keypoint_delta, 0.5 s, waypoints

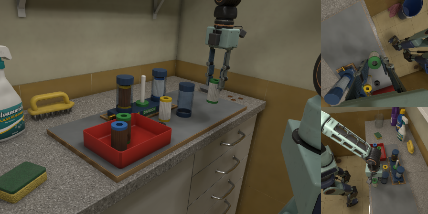R 213 236 899, 0 100 0, 65 0 -76, 40. Base. Camera 1268, 3 36 93, 100 -7 0

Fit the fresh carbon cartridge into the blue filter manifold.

R430422505502500494500500504
